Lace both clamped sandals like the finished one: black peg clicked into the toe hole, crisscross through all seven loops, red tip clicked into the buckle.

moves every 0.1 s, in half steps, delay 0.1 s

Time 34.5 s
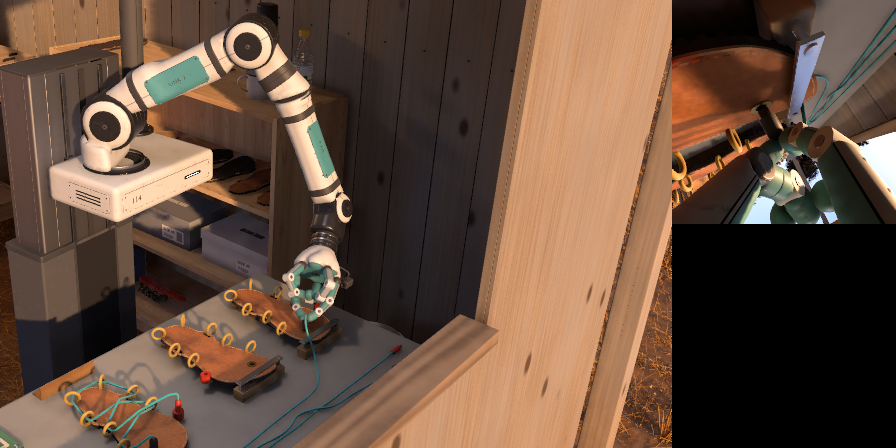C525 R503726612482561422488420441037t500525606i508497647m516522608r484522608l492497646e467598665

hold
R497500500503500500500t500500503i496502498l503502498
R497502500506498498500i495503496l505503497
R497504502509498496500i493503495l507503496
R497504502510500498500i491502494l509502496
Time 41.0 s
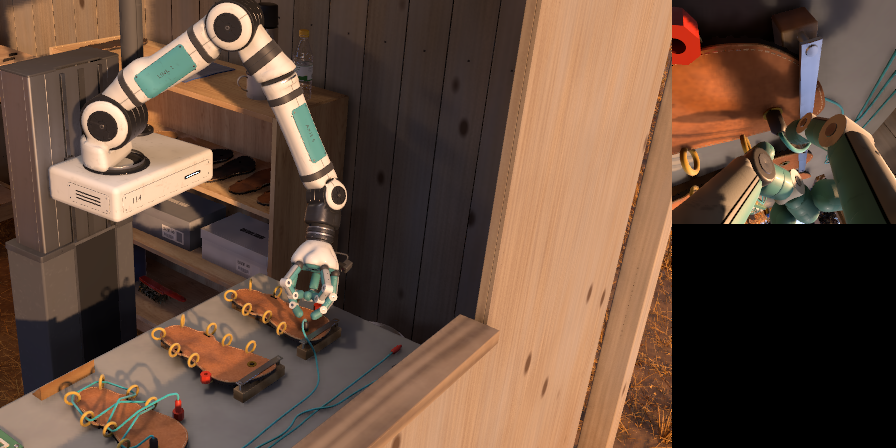C525 R503725615490583446484445418037t500525609i515495646m516522608r484521608l485495647e456586659

hold
R497498500
hold
Ri504499500l496499500
hold
hold
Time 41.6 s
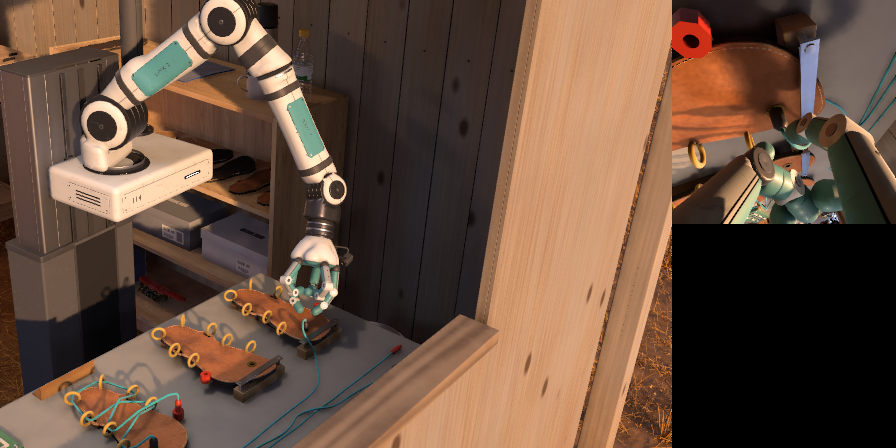C525 R503724616490585448484447417037t500525609i517495646m516522608r484521608l483495647e455585659

hold
hold
hold
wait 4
R511478492503504500500
R527460483506508498500t500500499
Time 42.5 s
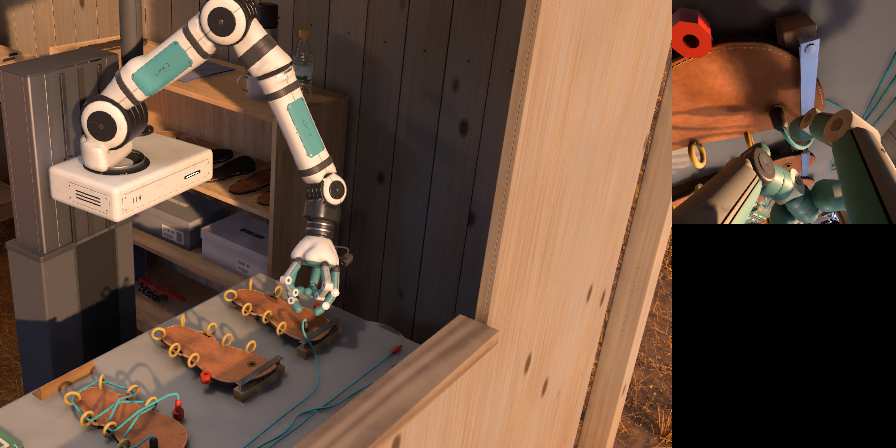C525 R504724616490585448484447417037t500525609i519494646m516522608r484521608l481494647e455585659

R544462472514514495500
R558474464520522493500
R577486453528532490500t500500499
R594496446534540486500
R600498440536544482500
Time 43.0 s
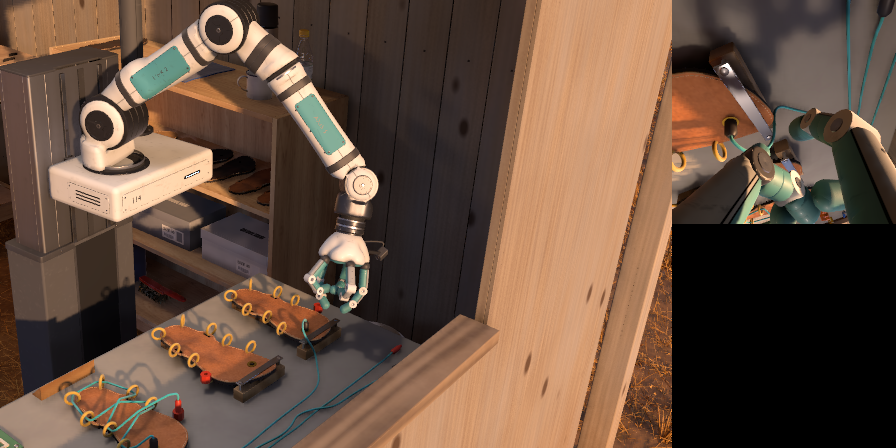C525 R523717605486594470460467415037t500525607i519494646m516522608r484521608l481494647e458591649

R601500439537544479500t500500501
R599510443533542477500t500500502
R591528448527538476500
R562550464517524483500t500499499
R532566480508512490500t500499499
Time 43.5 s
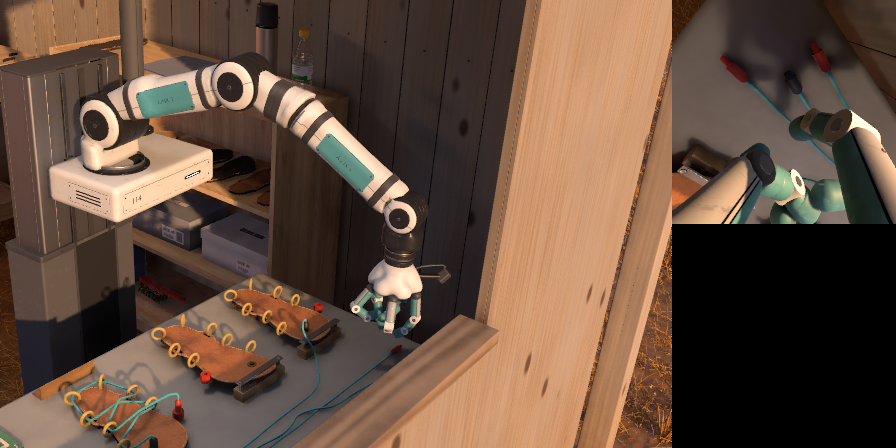C525 R547724592498600500429498429037t500526608i519494646m516522608r484521608l481494647e467616634

R513564491
R505550497500502497500t500500499
R502528499
Rt500500501
hold
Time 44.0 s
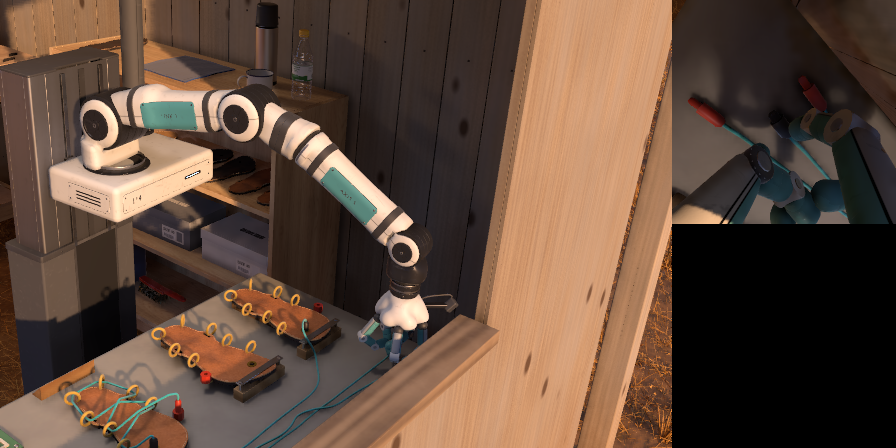C525 R550735591500600501428500431037t500525606i519494646m516522608r484521608l481494647e469625632

Rt500500502
R497500500t500500502
R496506498502502496500
R494514499505506494500t500500499
R493516497506508491500
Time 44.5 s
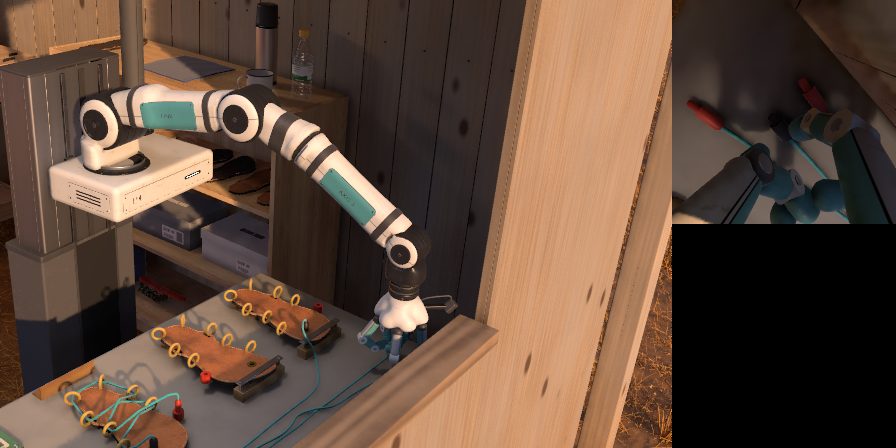C525 R550736591502600502427503432037t500525608i519494646m516522608r484522608l481494647e468625632

R496518498506506491500
R496516498505504494500t500500499
R497516500
R497508500t500500501
hold
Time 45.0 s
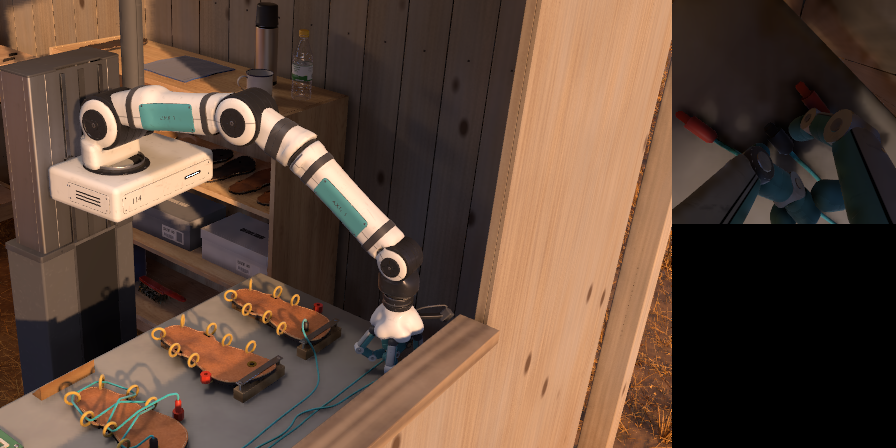C525 R550741591506600506425509435037t500525607i519494646m516522608r484521608l481494647e468627630

Rt500500502
R497500500t500500502
hold
Rt500500499
R497498500t500499499
R497496500
Rt500500499
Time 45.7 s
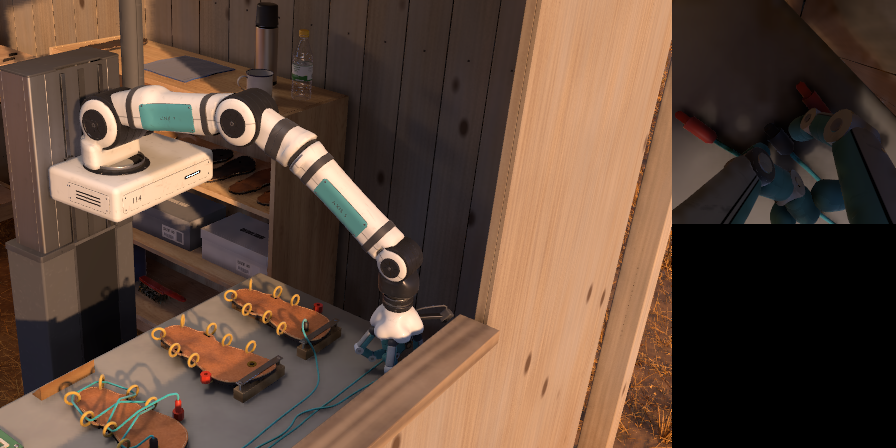C525 R549741591506600506425509435037t500525607i519494646m516522608r484521608l481494647e468627630

hold
Rt500500501l500499500
Ri496501500l504501500
Rt500500502
Rt500500502
Ri496501500l503501500
Rt500500498l503501500
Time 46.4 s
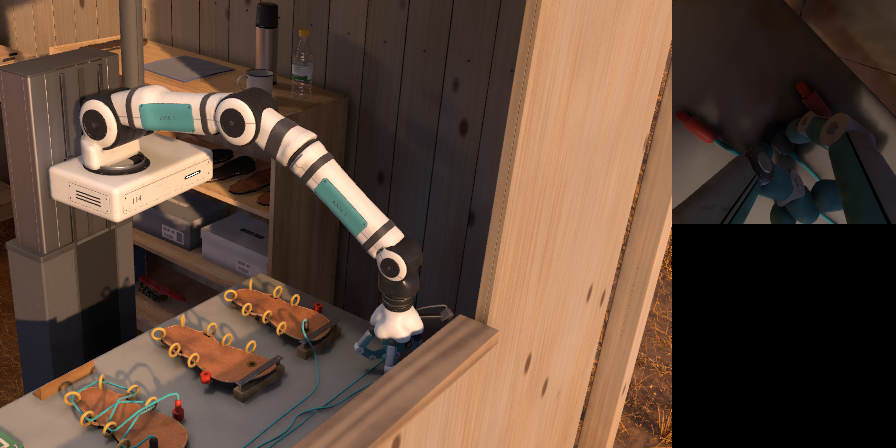C525 R549741591506600506425509435037t500525608i516495646m516522608r484522608l484495647e468626630

Rt500499499i496501500l503501500
Rt500499499l503501500
Rt500500499i497501500l503501500
Ri497501500
Rt500500501l503501500
Rl504501500
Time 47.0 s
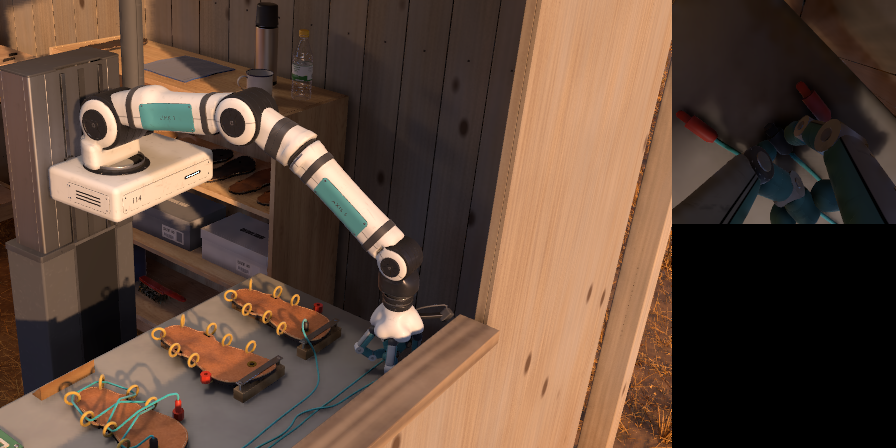C525 R549740591507600506425509435037t500525607i513496648m516522608r484521608l486496648e468626630

Rt500500502i496501499l504501499
Rt500500502i495501499l506502497
Ri494501498l508502496
R497500500t500500499i492502496
R496496501l508501496
R496490501
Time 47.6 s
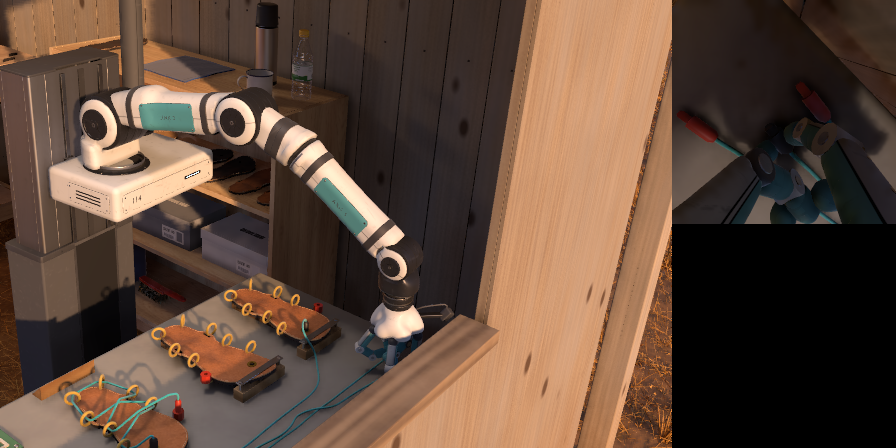C525 R550740591507600506425509435037t500525608i513496649m516522608r484522608l487496649e468626630

R497484500t500500499i492501496l509500496
R499476498l509499496
R497472500
R497480500
hold
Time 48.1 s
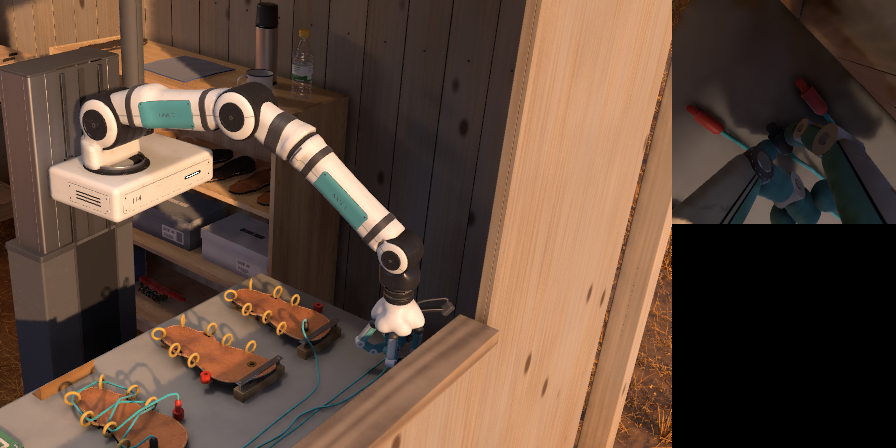C525 R549735591507600505425509435037t500525606i513497649m516522608r484521608l488495648e467623631

hold
R492472499500498500500
R486448498500496500500
R483434497502494499500
R478438501502492499500
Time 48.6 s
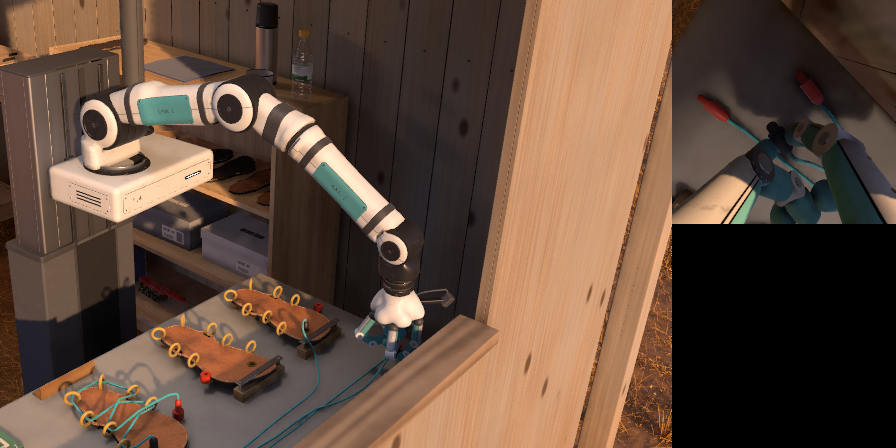C525 R548729591506600506426509433037t500525606i513497649m516522608r484522608l488495648e465616631

R473442507500486500500
R464450518500480500500
R456466531500472500500
R449484538500468500500
R451510542501466502500
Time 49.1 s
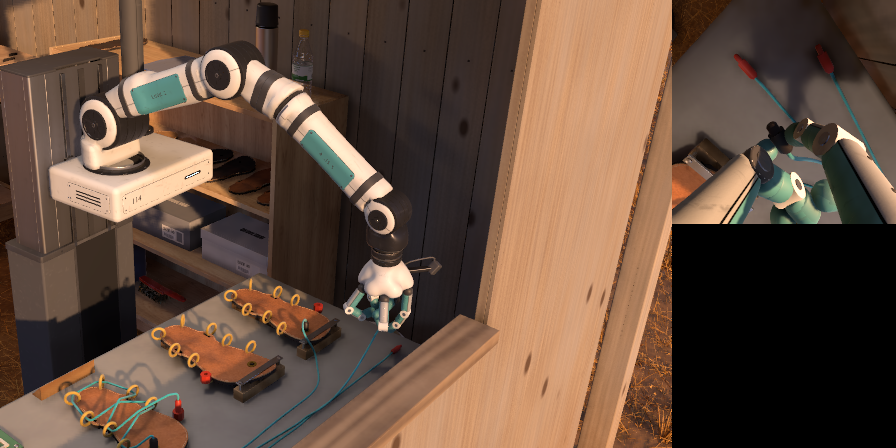C525 R541717594506600507437509423037t500525606i513497649m516522608r484522608l488495648e460603634

R460530540501470502500
R473546534500478500500
R485552528500486500500
R495552521500492500500
R503548515
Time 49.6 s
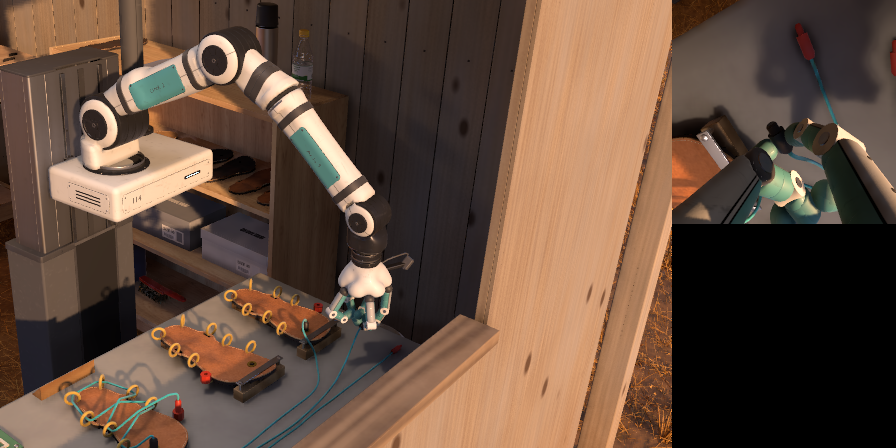C525 R532725604504600508457509410037t500525606i513497649m516522608r484522608l488495648e459599637

R508542511
R509536509500502500500
R507528507
R503518505
R502512506
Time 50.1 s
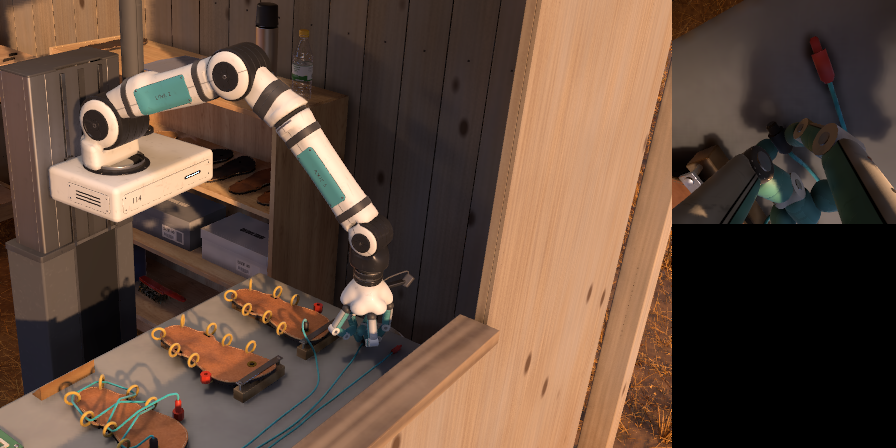C525 R535737607504600508457509410037t500525606i513497649m516522608r484522608l488495648e464607637

R502510506
R500510503
R498508501
hold
hold
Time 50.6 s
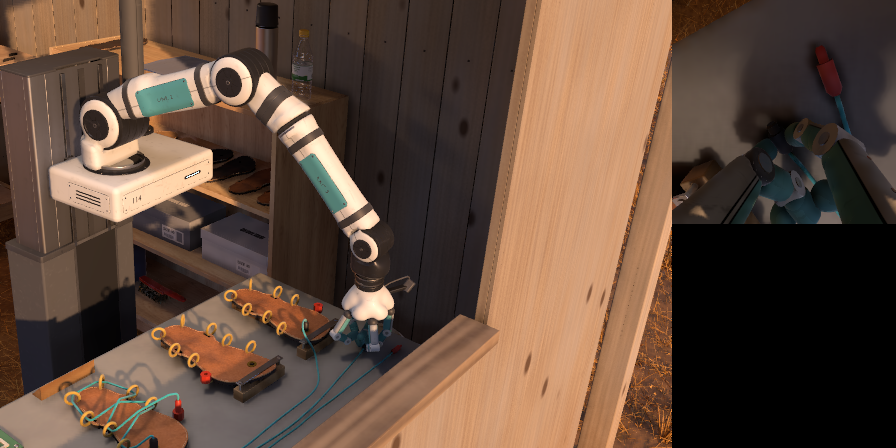C525 R535740608504600508457509410037t500525606i513497648m516522608r484522608l488495648e465609637

hold
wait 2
Rt500500502i504499500l497499500
Rt500500503
Rl497499500
Rt500500499i504498501l496499500
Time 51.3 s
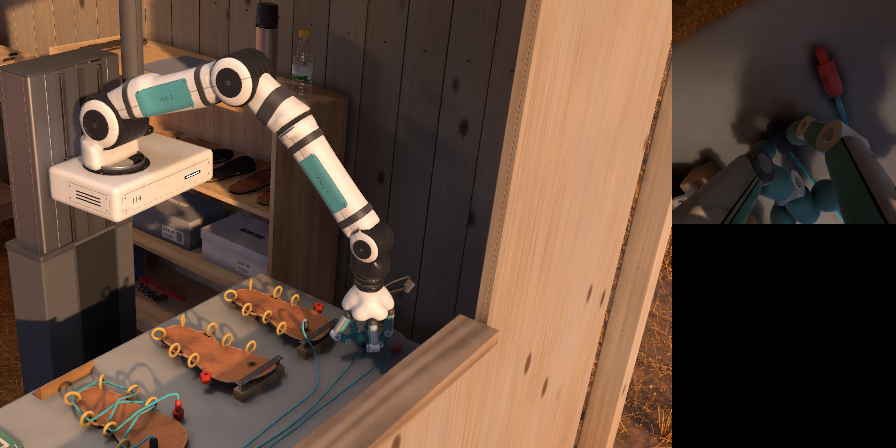C525 R535740608504600508457509410037t500526608i516497648m516522608r484522608l485495648e465609637

Rt500499499i502499501l497499500
Rl499500500
Rt500500499
hold
Rt500500501
hold
Rt500500502
Rt500500502
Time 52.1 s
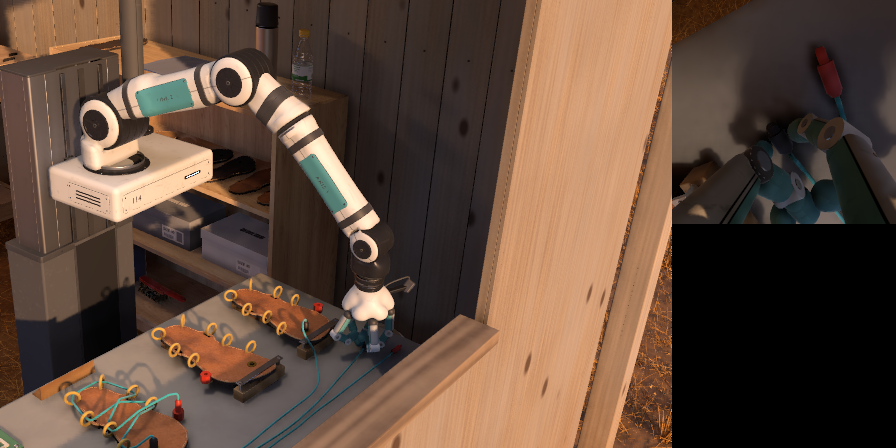C525 R535740608504600508457509410037t500525607i517496649m516522608r484521608l484494648e465609637

Ri500499500
R497496500t500500499
R497494500t500499499
Ri501500500l499500500
Rt500500499i503499500l498499500
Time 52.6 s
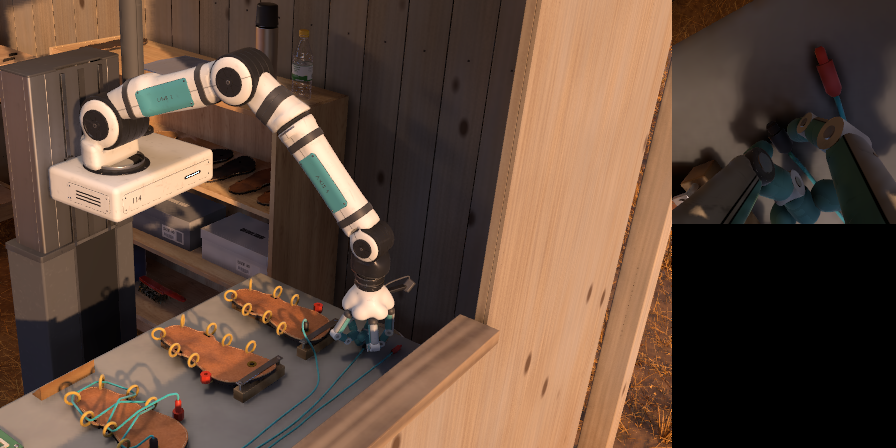C525 R535740608504600508457509410037t500525607i517495649m516522608r484521608l484494648e465609637

Rl496499500
Rt500501500i503498500
Rt500500501i503498500
Rt500500502l499500499
Ri500500499
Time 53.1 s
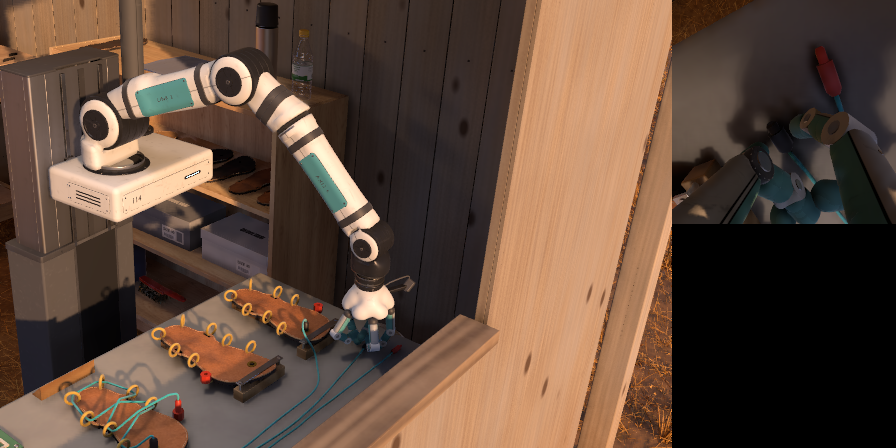C525 R535740608504600508457509410037t500526607i521493649m516522608r484521608l480493648e464608637

Rl501500499
Rt500500499i499501499
Rt500499499i499500499
Ri499500499
Rt500500499
hold
Rt500500501
hold
Rt500500502
Rt500500502
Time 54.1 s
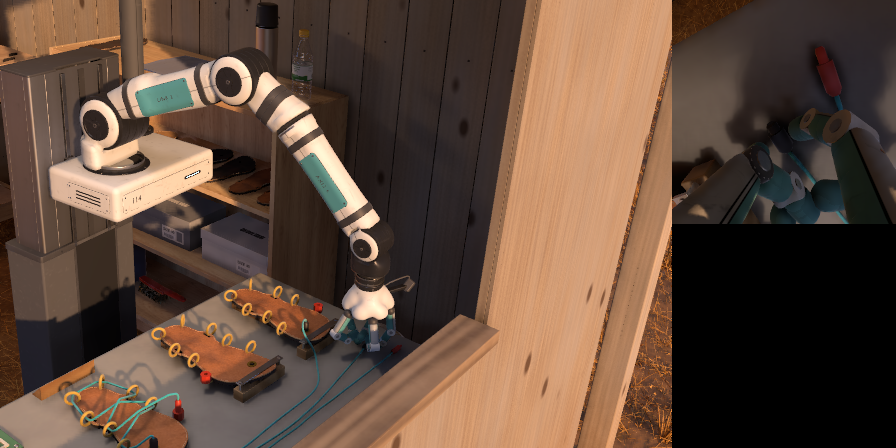C525 R535740608504600508457509410037t500525607i519494647m516522608r484521608l481493647e464608637

Ri496501500l504502500
Rt500500499
Rt500499499
hold
Rt500500499
hold
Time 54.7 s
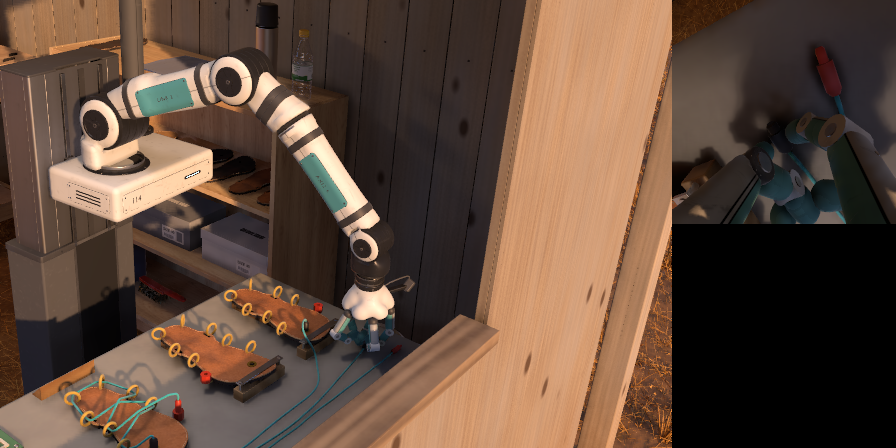C525 R535740608504600508457509410037t500525607i515495647m516522608r484521608l485495647e464608637

hold
Rt500500501
Rt500500502
Rt500500502
Rt500500502
Rt500500499
Rt500499499
R499494498
R500474497t500500499
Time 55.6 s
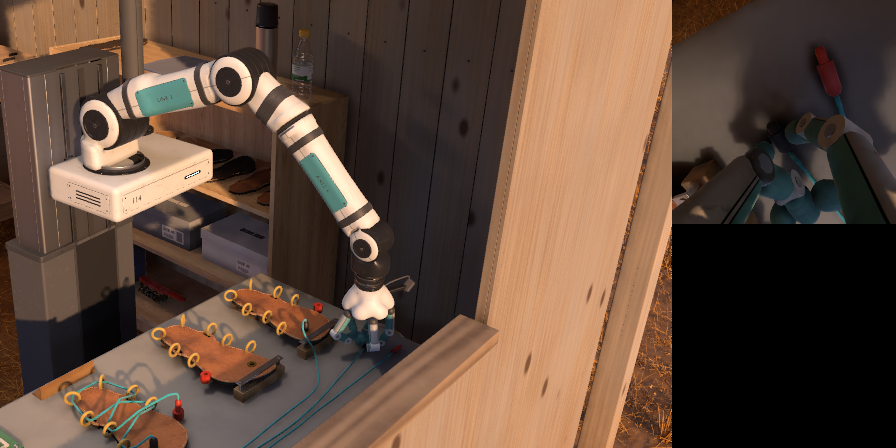C525 R535740608504600508457509410037t500525607i515495647m516522608r484521608l485495647e464608637

R508454497500504500500
R528452495497516502500t500500501
R550466492492526506500
R559498490490530507500t500500502
R555522491492526506500t500500502
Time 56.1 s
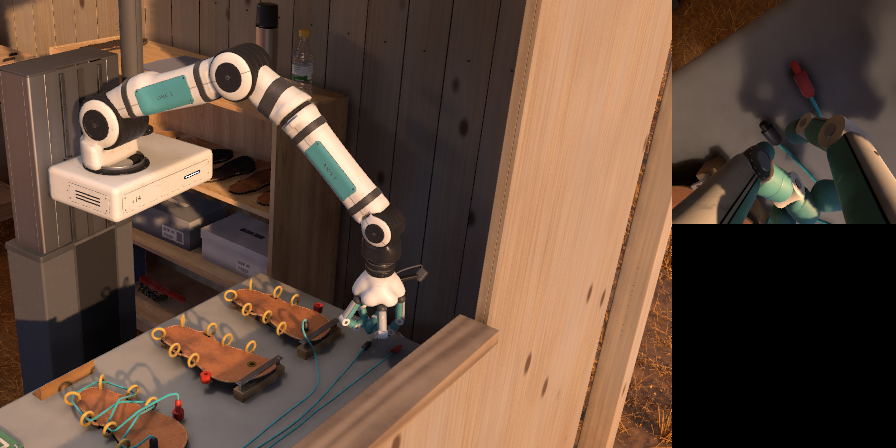C525 R543731607502600504446504416037t500525607i515495647m516522608r484521608l485495647e467611639

R531522495495516503500
Rt500500498
Rt500499499
Rt500500499
R497500500t500500499
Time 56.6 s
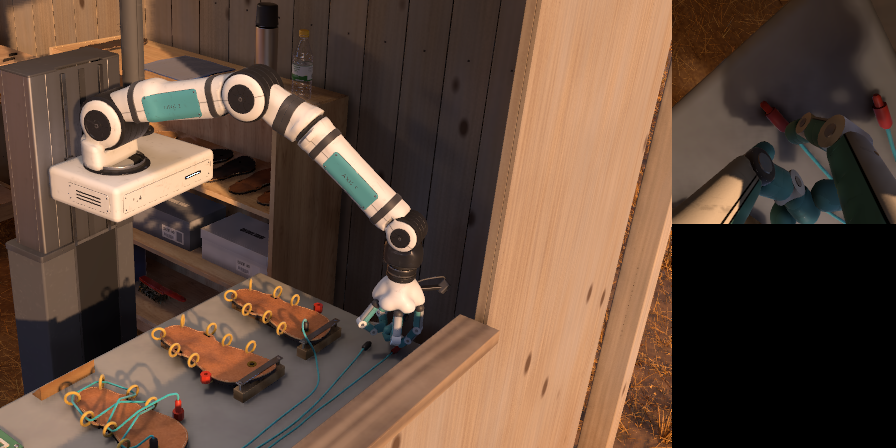C525 R549735606500600501437500422037t500525607i515495647m516522608r484522608l485495647e469617639

R498508497499498498500
R498516497499496498500t500500501
R496518498499496498500
R496518498499496498500t500500502
R496516498t500500502
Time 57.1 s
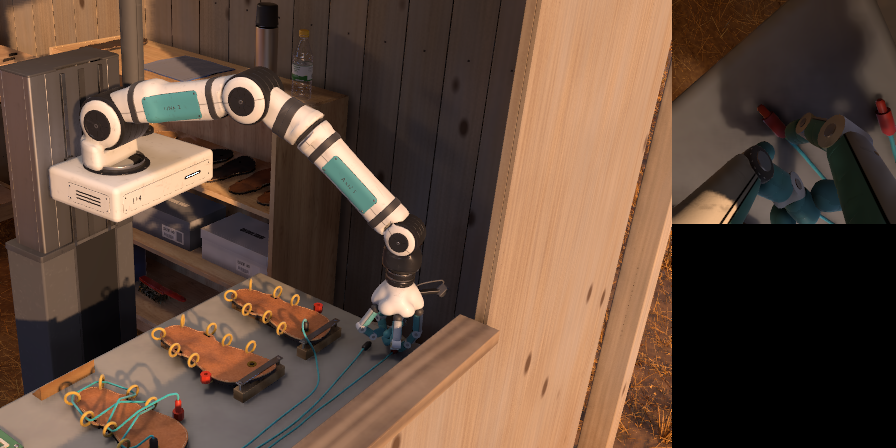C525 R549738606501600500439500420037t500525607i515495647m516522608r484521608l485495647e470619639

R496510498
R499502498502500499500t500500499
Rt500499499
R497498500
Rt500500499
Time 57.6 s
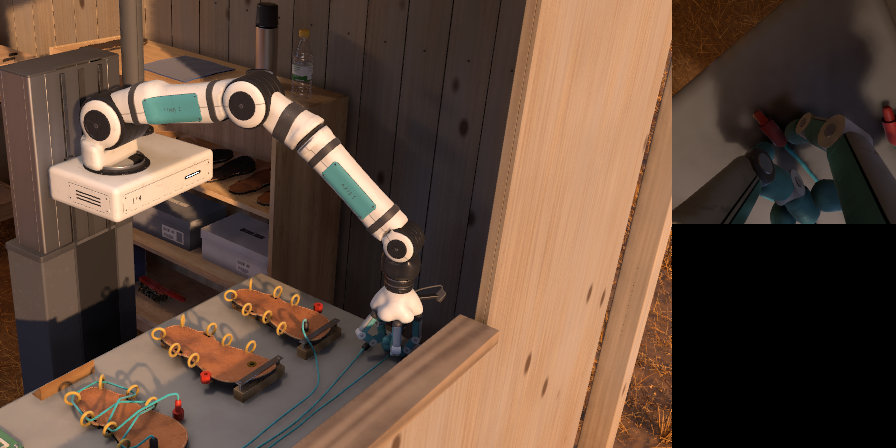C525 R549740605501600500440501420037t500525607i515495647m516522608r484522608l485495647e470620639

Ri497502500l504501500
Rt500500501
Ri497501500
Rt500500502i496501500l504501500
Rt500500502
Ri496501500l504501500
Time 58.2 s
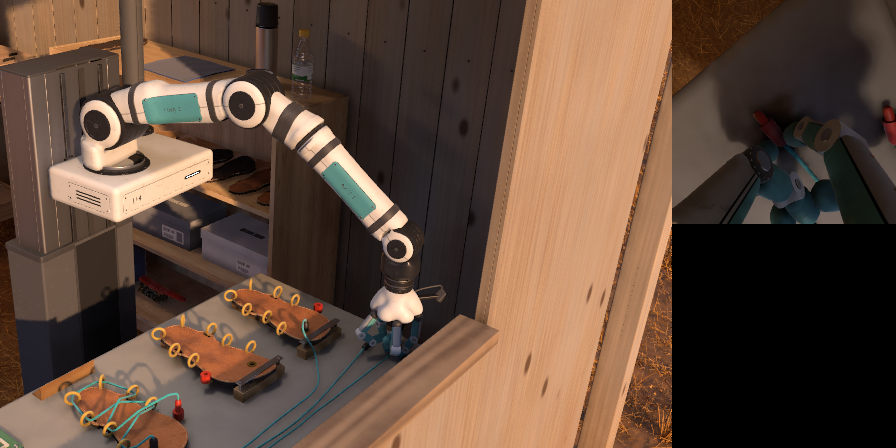C525 R549740605501600500440501420037t500525608i513496647m516522608r484521608l488496648e470620639

Rt500500498
Rt500499499l505501499
Ri495500499l507502497
Rt500500499i494500498l508502496
Ri493500497l507501496
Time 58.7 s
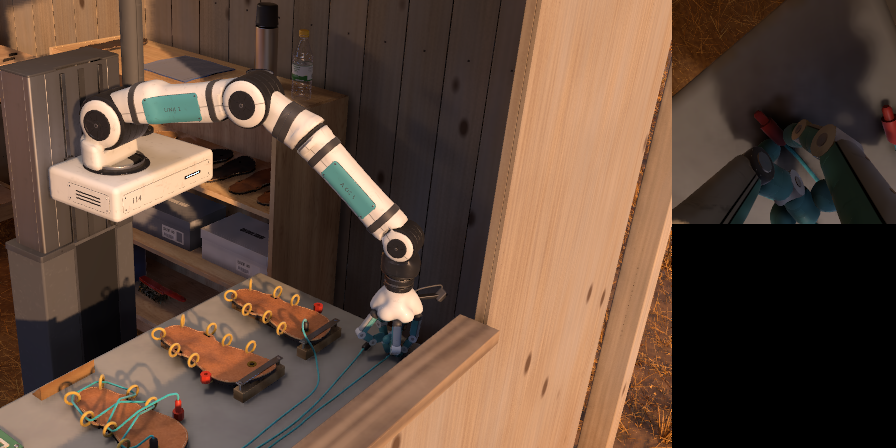C525 R549740605501600500440501420036t500525607i512497649m516522608r484521608l490497649e470620639

hold
hold
R497498500
R497494500
R497488500
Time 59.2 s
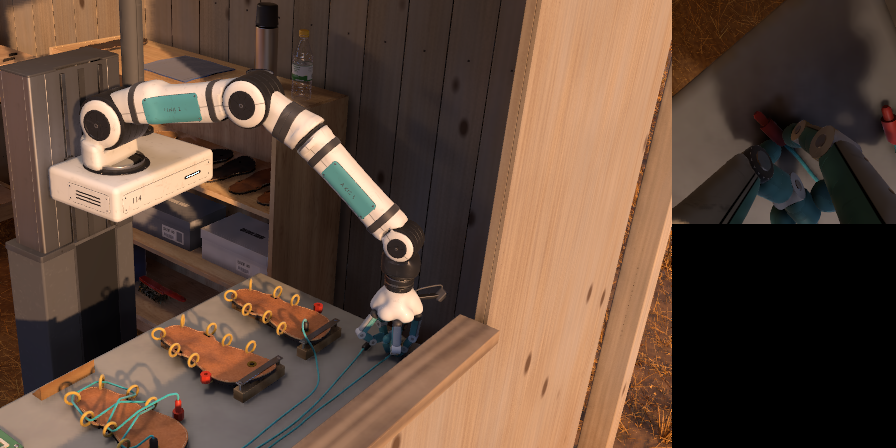C525 R549740605501600500440501420037t500525606i511497649m516522608r484521608l490497648e470620639

R497482500
R497476500
R496476501
R496484501
R497492500
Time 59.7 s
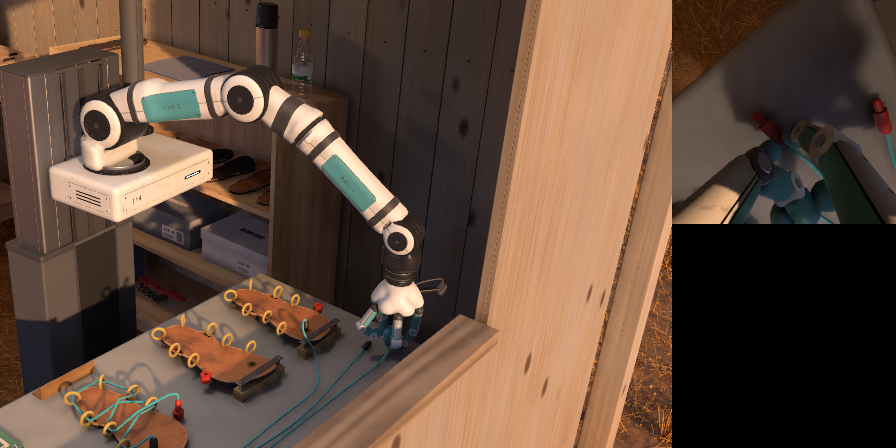C525 R549736605501600500440501420037t500525606i511496649m516522608r484521608l490497648e469617639

hold
hold
R495476493498490504500
R492456489495480506500
R489454484493468505500
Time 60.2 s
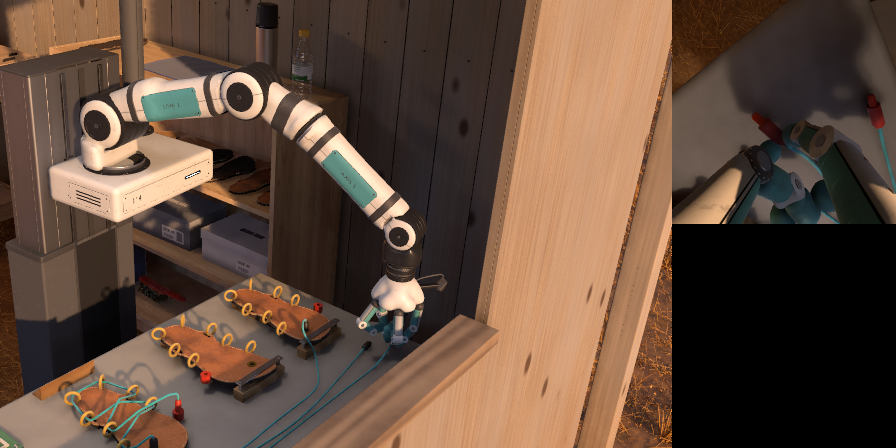C525 R548731604499600498446498416037t500525606i511496649m516522608r484522608l490497648e469615640

R482468478497458502500
R483476475498454501500
R481478477500452500500
R479480478500452500500
R477482477500454500500
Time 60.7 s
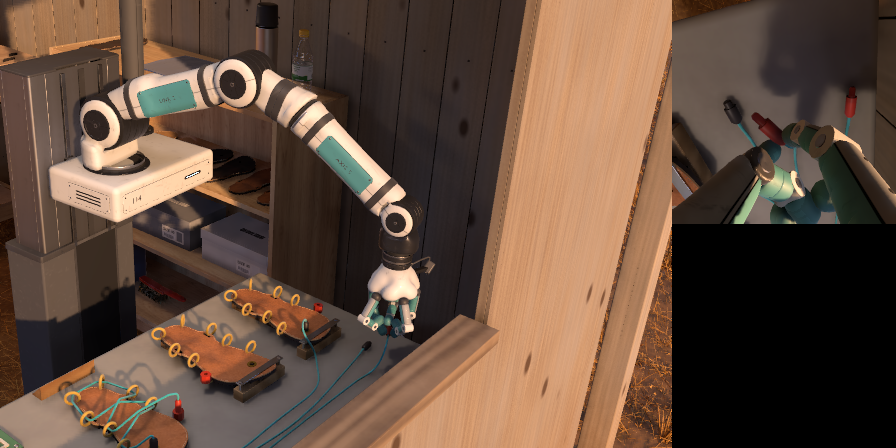C525 R544724598499600496485496401037t500525606i511496649m516522608r484522608l490497648e465609638

R473484480500454500500
R470486485500452500500
R465486485500452500500
R461488486500452500500
R456490487500452500500
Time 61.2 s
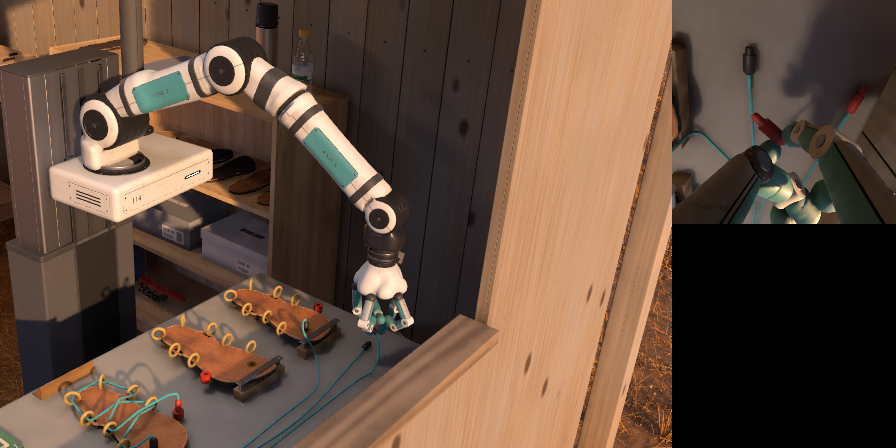C525 R536721594501600496528496404037t500525606i511496649m516522608r484522608l490497648e460602636

R453492489500452500500
R451494490501454502500
R450494491500454500500
R448494492500452500500
R449494494500456500500
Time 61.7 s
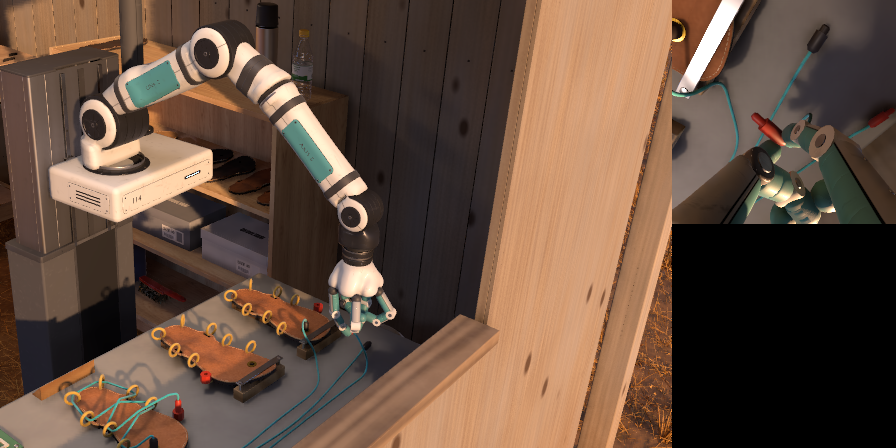C525 R525720592503600497563496422037t500525606i511496649m516522608r484522608l490497648e455595635

R469496497501472502500
hold
R497498500
R497498500500500500500
hold
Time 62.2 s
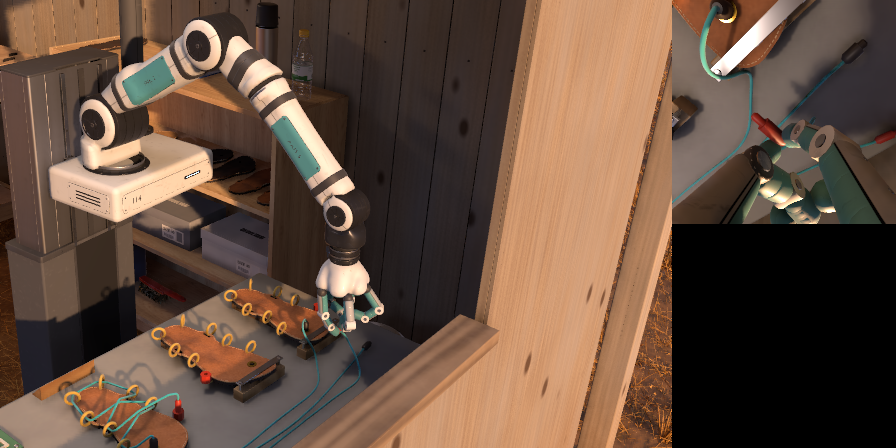C525 R520719591502600497575497434037t500525606i511496649m516522608r484522608l490497648e452592635

hold
B497500500
B486501500
B471503500
B457504500
B451505500
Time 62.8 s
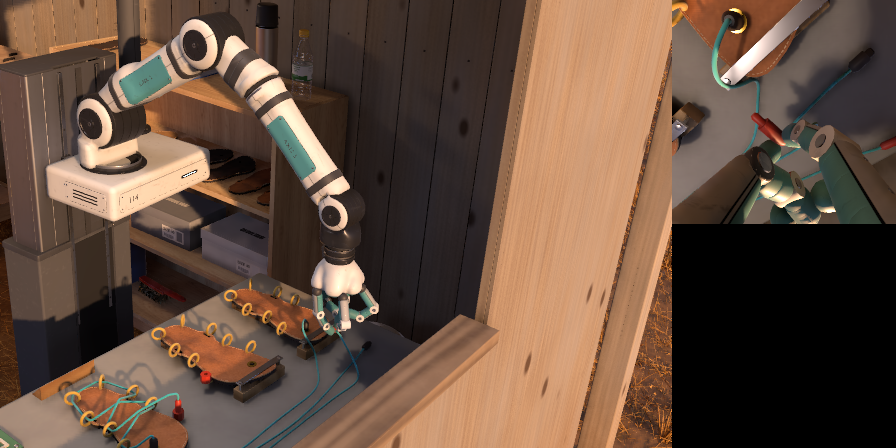C525 R514720595502600498575497434037t500525606i511496649m516522608r484522608l490497648e443591641

R496498501499500498500 B454504500
B466503500
B484501500
R505504494
hold
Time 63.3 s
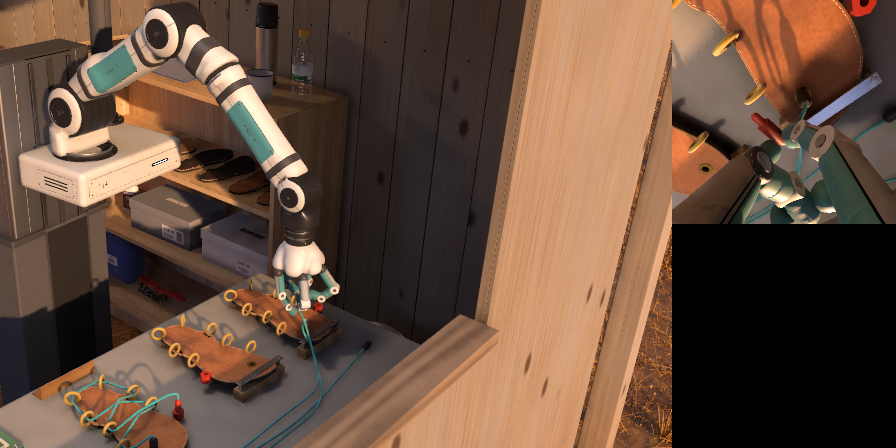C525 R498719607503600497575495434037t500525606i511496649m516522608r484522608l490497648e431592650

hold
hold
hold
hold
hold
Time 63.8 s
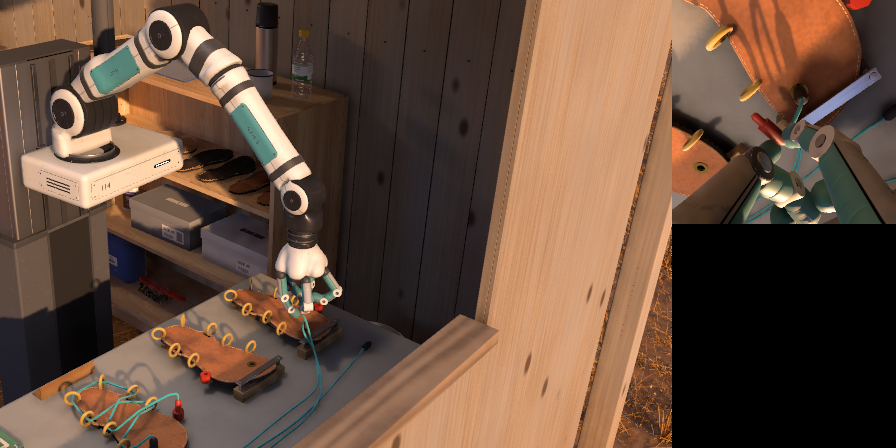C525 R500719606503600497575496434037t500525606i511496649m516522608r484522608l490497648e431592650

hold
R504510492500502500500
R508522484502506499500
R506532484505508497500
R498532487507512493500
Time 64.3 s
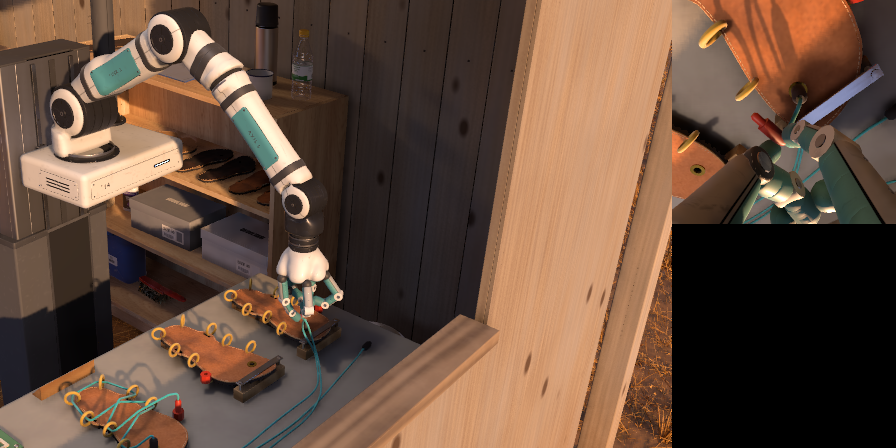C525 R501723604503600498573496432037t500525606i511496649m516522608r484522608l490497648e433596647

R487530492509514491500
R482526495510514490500
R480524499510514490500
R482522498509512491500
R487512499
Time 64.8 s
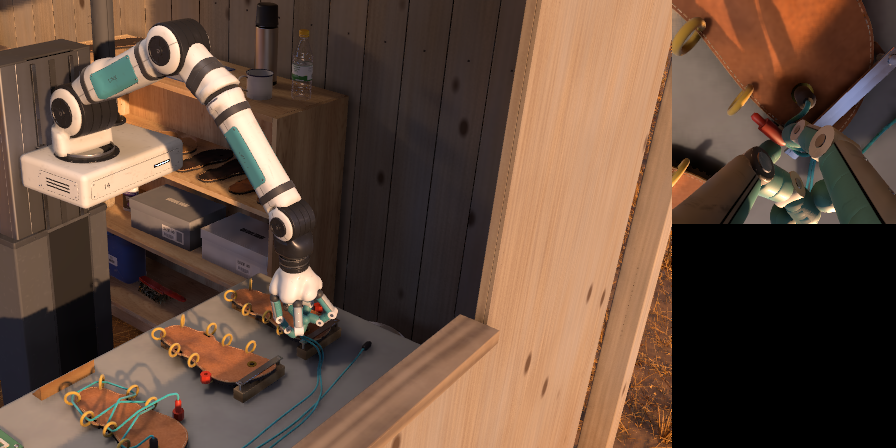C525 R498731603511599506564497423037t500525606i511496649m516522608r484522608l490497648e432598642

hold
hold
hold
hold
hold
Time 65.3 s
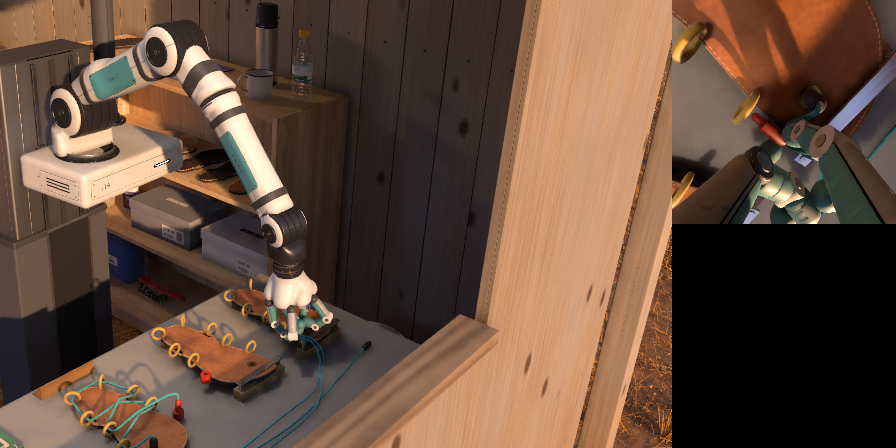C525 R498732603512599507563498422037t500525606i511496649m516522608r484522608l490497648e432598642

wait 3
R492500506511498488500
R485500510519494479500
R483500507521492478500
R486500505519492482500
R489502505517492486500
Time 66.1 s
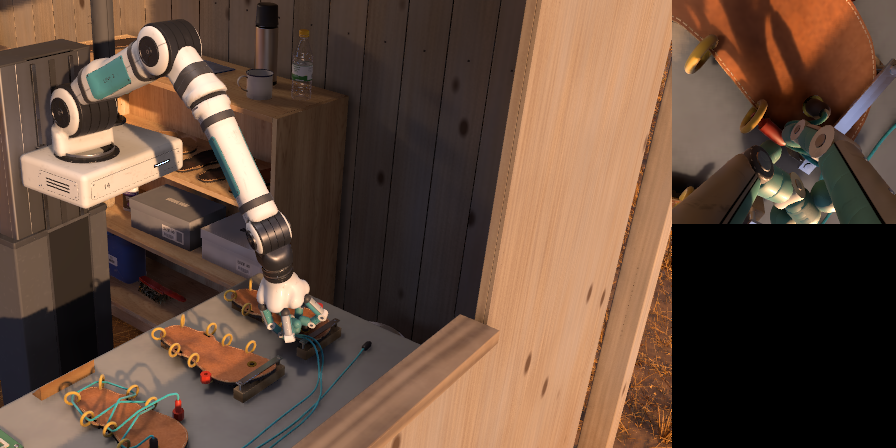C525 R496732605524595519566499425037t500525606i511496649m516522608r484522608l490497648e428598638

R489502505517492486500
R484504509518490485500
R480504509520488483500
R486502508
R495500503505498497500
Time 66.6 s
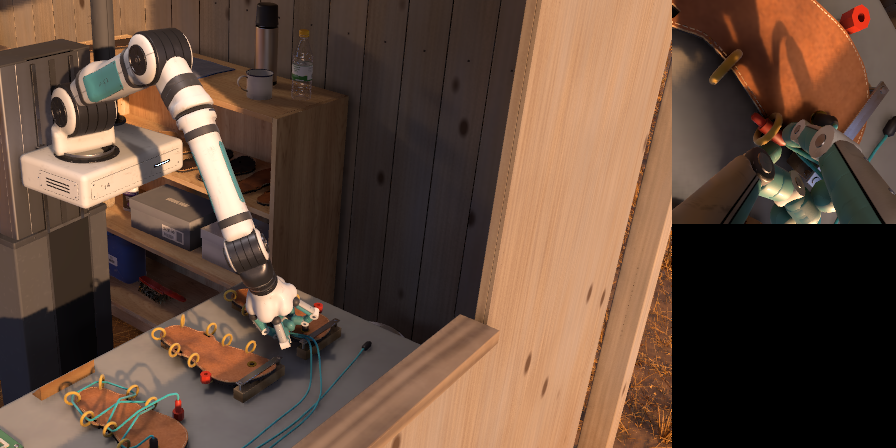C525 R493733607533588535572501430037t500525606i511496649m516522608r484522608l490497648e425601632

hold
hold
hold
Rt500500502i503499500l497499500
Rt500500503
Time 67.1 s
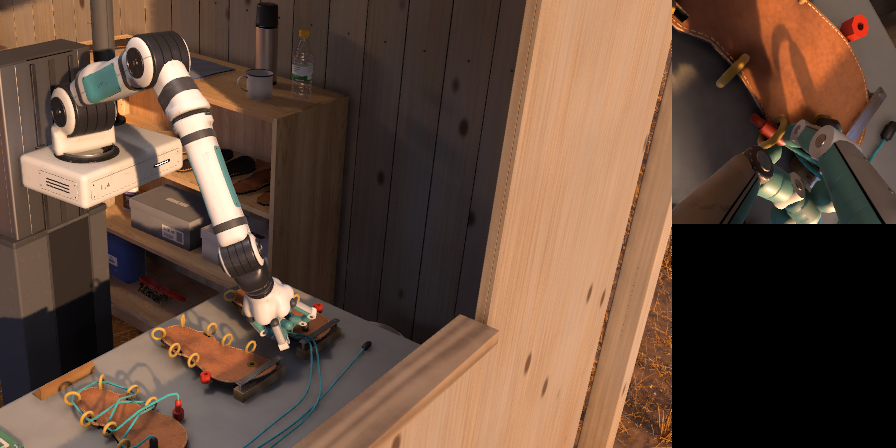C525 R492733607534586537573501431037t500525606i511496649m516522608r484522608l490498648e425602632

Ri504499500l496499500
Rt500500499l497499501
Rt500499499i501500500l498499500
Ri500500499
Rt500500499i501500499l498498500
Ri502499500
